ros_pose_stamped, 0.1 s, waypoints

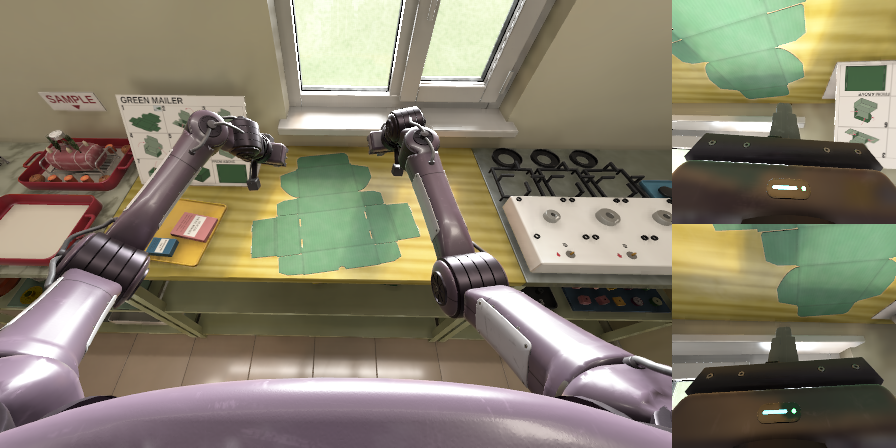R 769 -132 1069, 56 9 -82, -17 99 0, 0. L 723 172 1069, 56 -11 -82, 18 98 0, 0. Base. Head 0 54. Camera 130 1 1602, 58 0 -82, 0 -100 0
right_pose: {position: {x: 0.7695, y: -0.1317, z: 1.0693}, orientation: {x: -0.080, y: 0.951, z: 0.023, w: 0.298}}
right_gripper: {position: 0.0000}
left_pose: {position: {x: 0.7225, y: 0.1724, z: 1.0692}, orientation: {x: 0.086, y: 0.950, z: -0.029, w: 0.298}}
left_gripper: {position: 0.0000}
base: {forward: 0.0000, left: 0.0000, turn_left: 0.000}
head: {pan: 0.000, tilt: 0.951}

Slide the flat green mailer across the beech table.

right_pose: {position: {x: 0.7706, y: -0.1318, z: 1.0330}, orientation: {x: -0.080, y: 0.951, z: 0.023, w: 0.298}}
right_gripper: {position: 0.0001}
left_pose: {position: {x: 0.7233, y: 0.1730, z: 1.0326}, orientation: {x: 0.082, y: 0.950, z: -0.028, w: 0.300}}
left_gripper: {position: 0.0013}
base: {forward: 0.0002, left: 0.0004, turn_left: 0.001}
head: {pan: 0.009, tilt: 0.951}
